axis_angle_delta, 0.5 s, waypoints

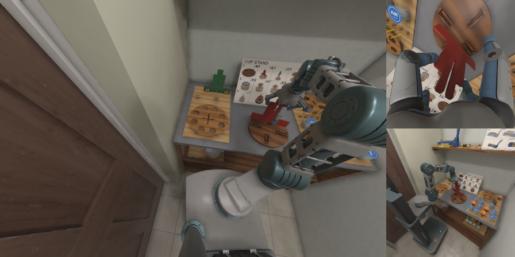R 480 -309 220, 29 -19 -94, 42 91 -6, 83, tips 0 -50 157, 98 0 156, 0 53 158, -98 0 156. Base. Camera 10 161 731, 54 -1 -84, -2 -100 0

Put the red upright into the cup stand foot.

position: -2.5 -2.8 -1.4; rotation: -0.15 0.23 -0.96 1.2; gripper: 6.9; thumb: 0.0 2.1 -0.6; index: 0.0 0.0 0.0; middle: 0.0 -3.5 -1.0; ring: 0.0 0.0 0.0
base: 0.0 0.0 0.0
